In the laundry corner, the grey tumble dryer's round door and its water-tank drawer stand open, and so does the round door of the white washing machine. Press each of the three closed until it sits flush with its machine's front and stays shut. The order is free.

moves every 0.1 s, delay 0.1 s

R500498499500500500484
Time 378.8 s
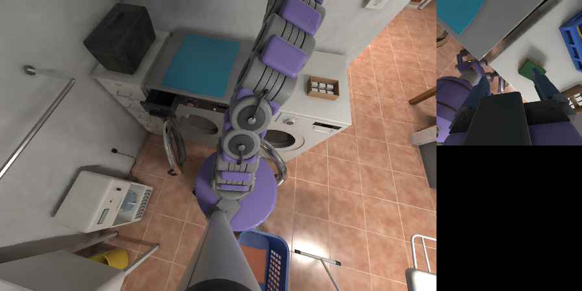C568 R553639405500600500569500573094e543546355

R494500497500503501500
R484503493500507503471
R473506489500512504500
R464508485501516505473
R459509483502518503500
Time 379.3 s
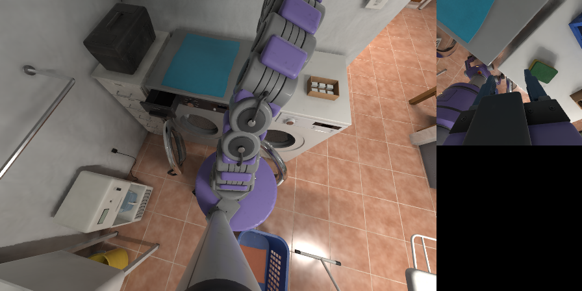C568 R542643402495600501580503560055e540545352

R456509483503518501475
R454510484504517500500
R452511484505514500477
R451512483505510499500
R451514485506505499479
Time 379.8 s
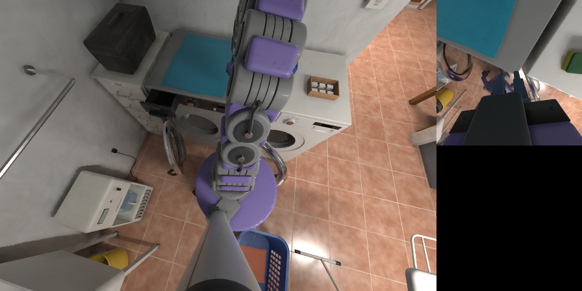C568 R517650394498599510593499536014e520542347

R451515487507501501500
R450515486506497502500
R450515486507494502500
R450516485507493503500
R449515485506493505500
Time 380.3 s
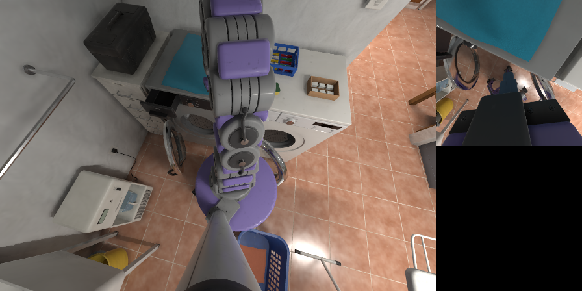C568 R493659388496598521592495539000e503545344

R449516483505492506500
R449515483505492507500
R449515482504493507500
R449516481503494508500
R448516482502494509500
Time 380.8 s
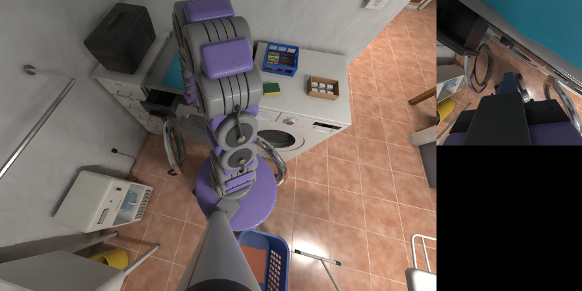C568 R465668379483594528587501550000e488552342

R448516482501495510500
R448516482501496510500
R447516485501498511500
R448517487501499512500
R448517492501501512500
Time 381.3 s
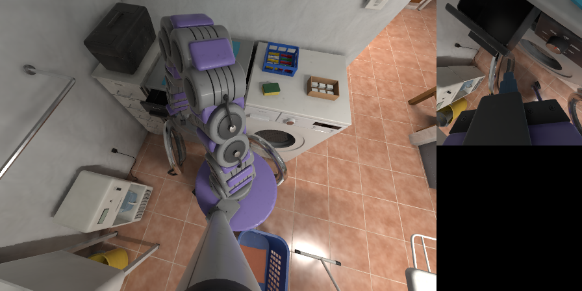C568 R434680370464589528582516555000e475566346

R447516498501502511500
R450517508501503510500
R455516519501504508500
R468513526502504506500
R483506531503504504500
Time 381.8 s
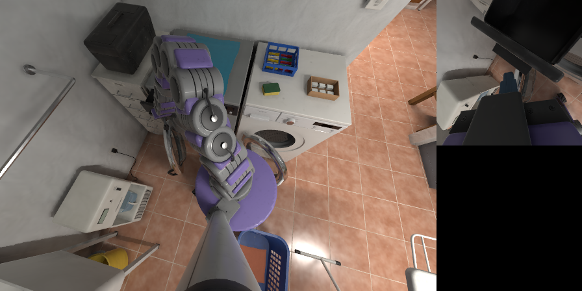C568 R409689377453582532582527550000e463582352

R498502533503504502500
R505499535503504501500
R509498539504505501500
R511498544505506501500
R511498541504506500500
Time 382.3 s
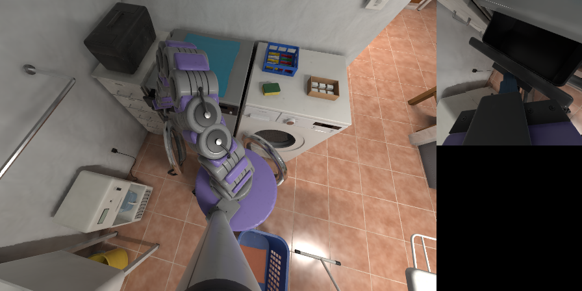C568 R411690395454580540585526545000e464586357

R509498534504505500500
R507498527504504500500
R505498519503503500500
R504498513
R503498509501502500500
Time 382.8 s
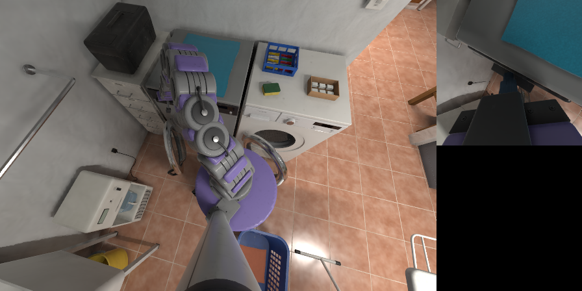C568 R414691410458578547588524540000e465589362

R503498506
hold
R502498505
hold
hold
R501500499
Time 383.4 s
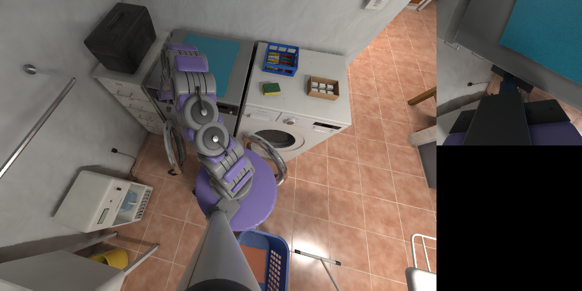C568 R415691412458578547589524539000e465589363

R498503490500499499500
R493509475497497498500
R488514462495495497500
R486518454493493497500
R485521451492493496500
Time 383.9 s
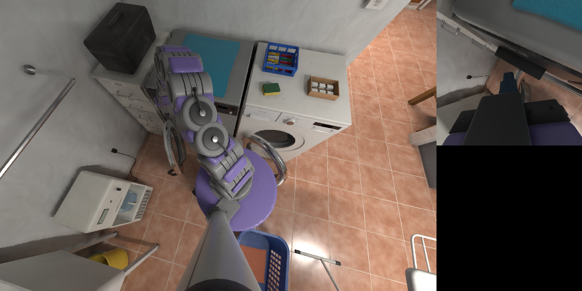C568 R410697396458582539587523544000e459591358

R485522451491493495500
R484522451489492494500
R484523451488492493500
R484523452489492493500
R486524451489492492500
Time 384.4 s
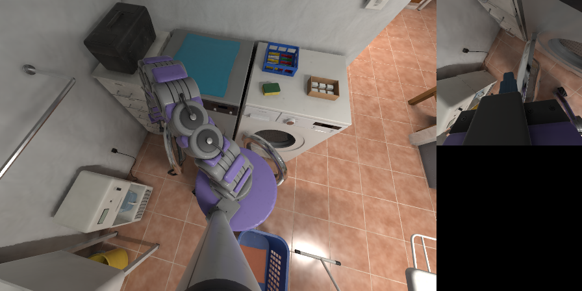C568 R400711369465592516583523551000e444596350

R487524453490492491500
R490525454492491490500
R495527453493491489500
R501527454495492489500
R507528456496493489500
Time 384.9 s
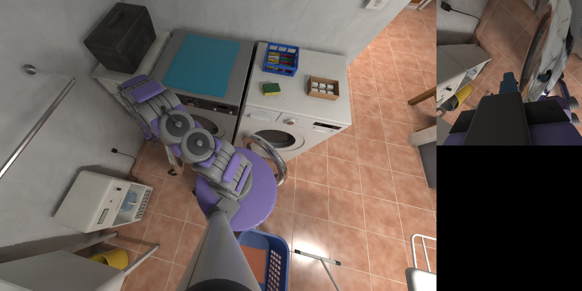C568 R396724346481598499578516560000e428604341

R514528459498494490500
R522525463499494491500
R529519472499496494500
R532512485499498497500
R533505494499500500500
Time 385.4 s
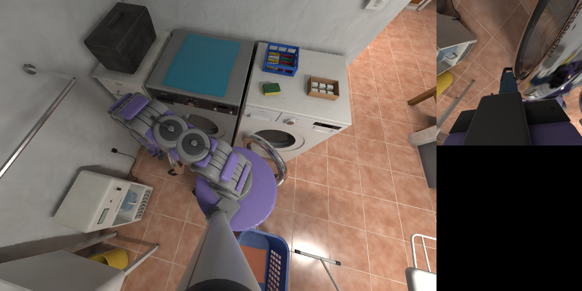C568 R407738327497600495574506567000e418615328

R532501500498503502500
R536500504499507504500
R541499507499512505500
R542499510500516506500
R541499514502517505500
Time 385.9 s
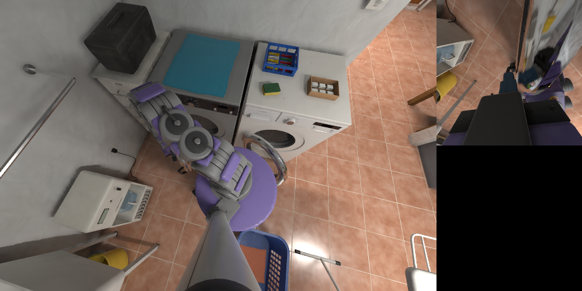C568 R426739329489599494582512557000e434617339

R542499516503517504500
R541499519504518504500
R542500522504517502500
R541500526505516501500e550508523
R540500527505515501500
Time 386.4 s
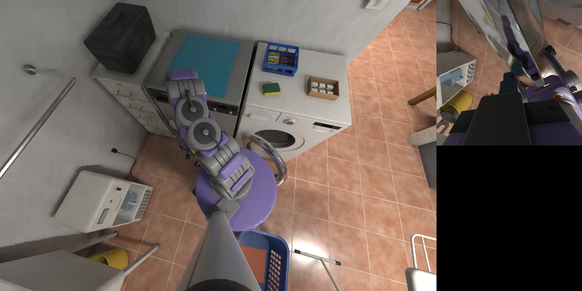C568 R449739339482598505595516529000e462621355

R538499531505513500500
R535499533506511499500
R531499534507509499500
R528500533508506499500
R525500532509505499500
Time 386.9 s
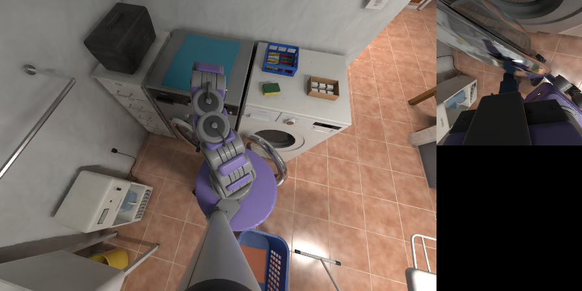C568 R469740357484596521599514509000e489624365

R521500530509504498500
R518499528508502498500
R515499526507501498500
R513499523506501498500
R511499520505501498500
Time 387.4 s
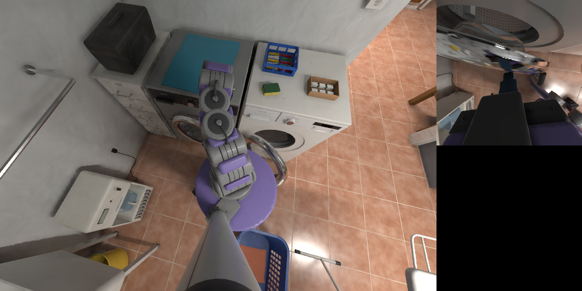C568 R478740371488593534599511506000e495625367

R509499518504500498500
R507499515504499498500
R505499512
R504499510502500499500
R504499508502500499500
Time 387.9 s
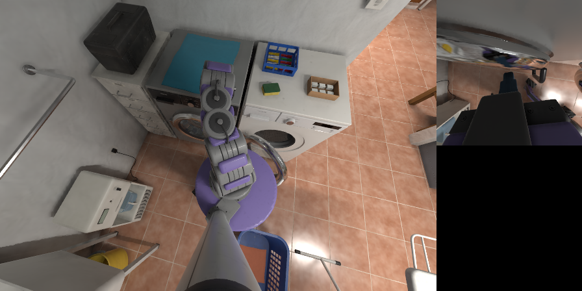C568 R483741381491591540599507507000e497625370

R502498505
hold
hold
R503496493
R506494483501501499500
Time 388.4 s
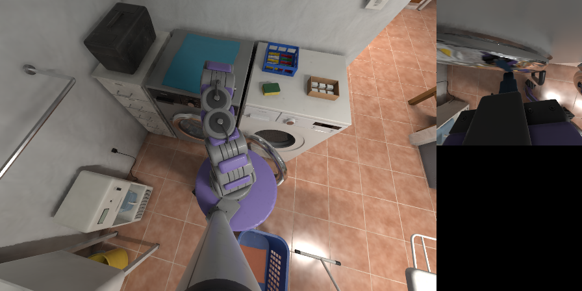C568 R484740381491591540600507507000e498625370

R516492472497502499500
R526492467492503499500
R534498479493505499500
R537504494495506499500
R543505504499508499500
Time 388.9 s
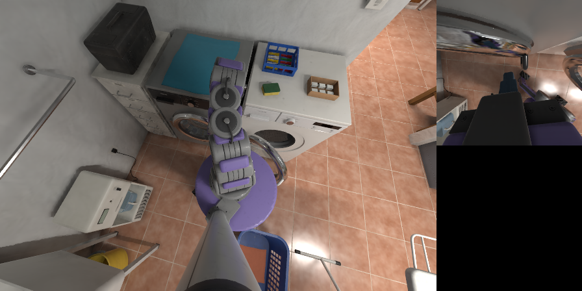C568 R496739370494594533600506501000e507623368

R550502508502511498500
R553497501500512498500
R552493491497513499500
R550491482494514501500
R548490476493514503500
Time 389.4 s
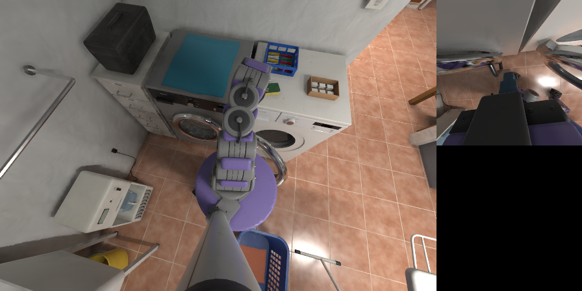C568 R523738369502595531598504479000e532623367

R547490471493514504500
R545491467492514504500
R543493465492514504500
R541495463492514504500
R540496463493513503500
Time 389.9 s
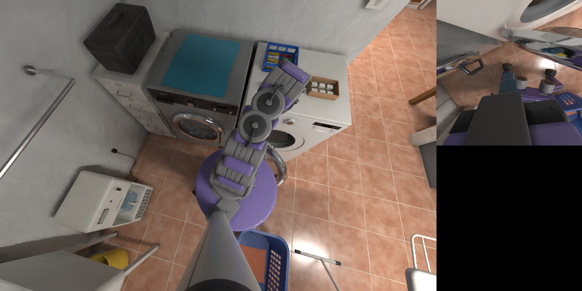C568 R549734350500599516587508452000e567616351

R539497461494513503500
R538498460495514503500
R538499460496514502500
R536501458497514500500
R534503457498514499500
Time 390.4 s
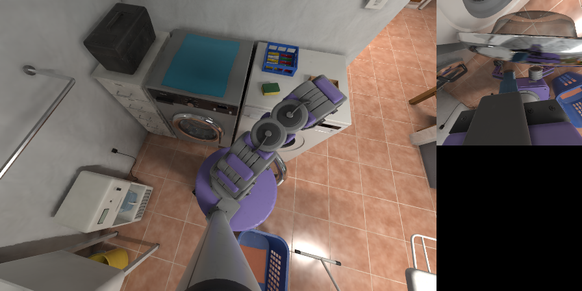C568 R568734331498600509573508433000e586615334

R534504457498514498500
R534505457498513497500
R532507458499512496500
R531508462499510494500
R528507474500507492500
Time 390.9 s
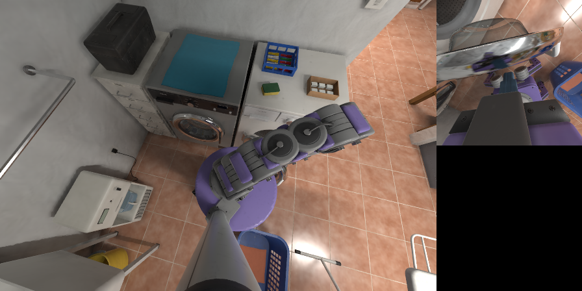C568 R588738306506600508554503416000e604619304

R527505489501504490500
R528502503501499488500
R530500514502495485500
R532500520503494482500
R529500521503494483500
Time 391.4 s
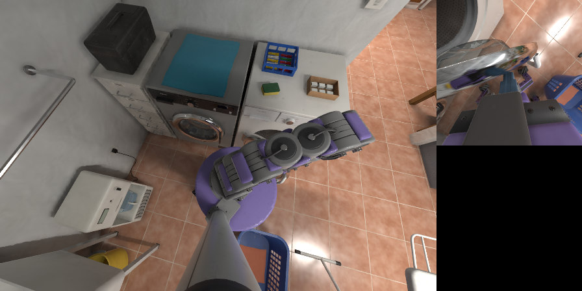C568 R604740308529595512555493417000e604624305

R528500524503493484500e495514514
R529499526503492485500
R530498529502492489500
R528498532500491495500
R525498532499491498500
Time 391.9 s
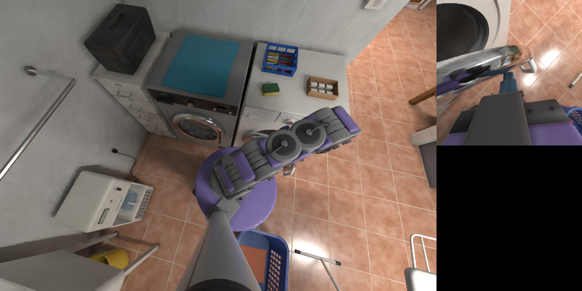C568 R620742322545587520565484426000e603629314

R523497531499493498500
R518497528499494499500
R517497526500494499500
R513498523500494499500
R511498522499495499500
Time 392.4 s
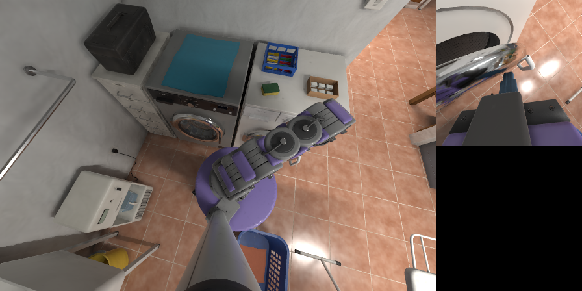C568 R630741337544586525573481434000e604627323

R509498520499496499500
R506498516500496499500
R505498513500497500500
R504499511500498500500
R503499510500498499500
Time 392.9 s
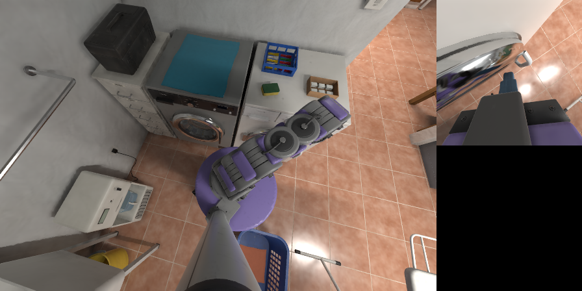C568 R635741346543586526577480439000e604627328

R502498507500498499500
R501498503500499500500
hold
hold
R498498493500500500500
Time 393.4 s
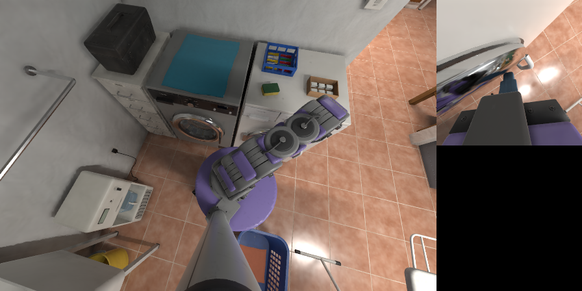C568 R635741347543586527578480441000e604627329

R495497483498500501540
R492495471497501502540
R491492464496501502540
R490486461495501503540
R489479462494500505540
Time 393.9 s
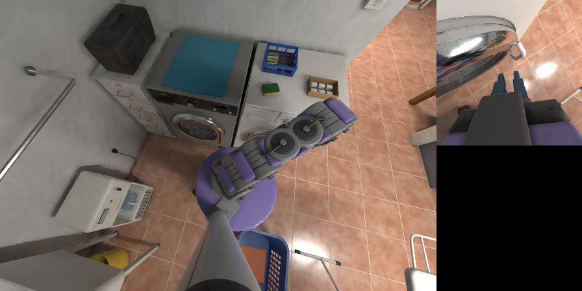C568 R631738332540589521578479441029e606621319

R491471467494500506540
R492467472495501506540
R495464481496501505540
R497465489497500505538
R499471495498500504500
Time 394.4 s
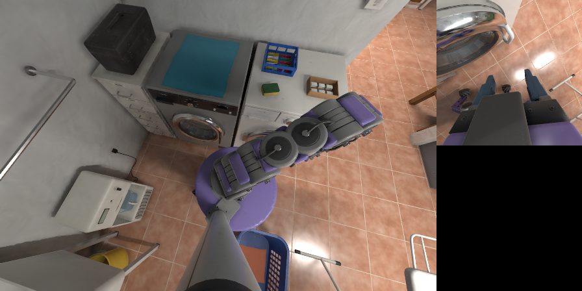C568 R628721319531594514580482442074e605601310

R499480498
R500489500499500501500
hold
hold
hold
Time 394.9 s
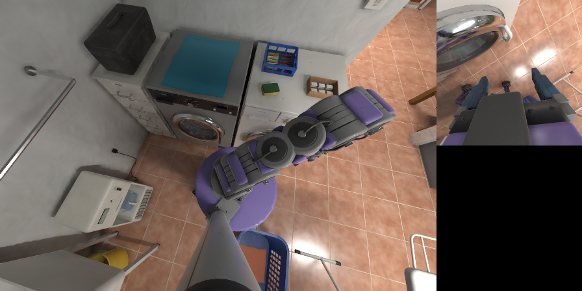C568 R628716319529595512580483443094e604596310

hold
hold
R499498500
hold
R498498500
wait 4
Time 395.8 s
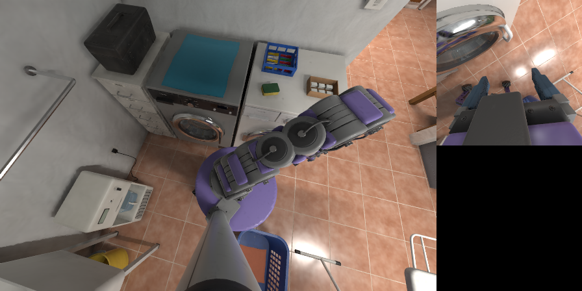C568 R627715319529595512580483443094e604595310

hold
hold
hold
hold
hold
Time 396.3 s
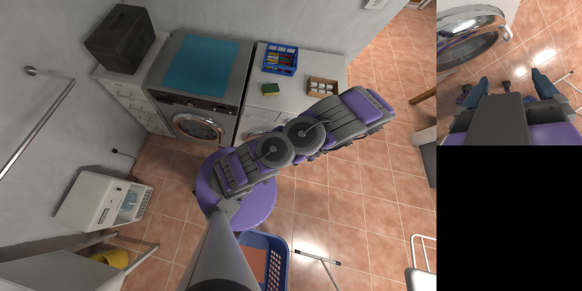C568 R627715319529595512580483443094e604595310

done
